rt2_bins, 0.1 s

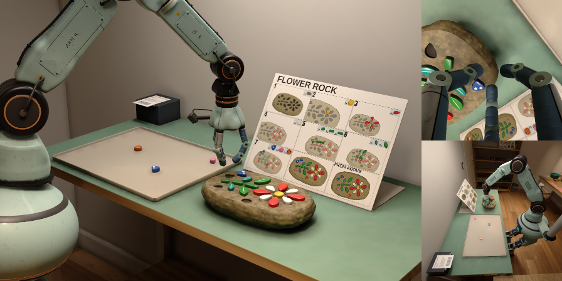R 427 -240 100, 0 -1 -100, 98 22 0, 28, tips 0 -22 147, 19 11 147, -19 11 147. Base. Camera -817 -1281 753, 70 62 -35, 66 -75 0

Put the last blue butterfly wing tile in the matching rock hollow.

0 125 146 128 129 129 113 206 128 128 128 128 128 128 128 128 128 128 128 128
